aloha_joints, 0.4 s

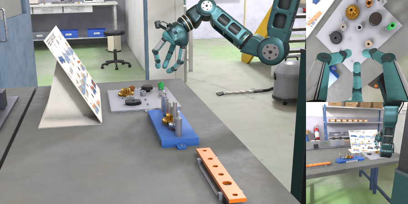R joints 52 4 122 33 -76 133, 393 -287 129, 29 -25 -92, -95 2 -31, 29, tips 0 -23 152, 19 11 152, -20 11 153. Torso joints 779. Camera 1050 1047 429, -40 -87 -28, -91 42 -2
[0.907, 0.067, 2.134, 0.581, -1.325, 2.329, 0.19, 0.000, -0.023, 0.152, 0.019, 0.011, 0.152, -0.020, 0.011, 0.153, 0.779]

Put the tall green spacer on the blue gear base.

[1.071, 0.189, 1.907, 0.521, -1.265, 2.353, 0.19, 0.000, -0.022, 0.152, 0.020, 0.011, 0.152, -0.020, 0.011, 0.153, 0.779]
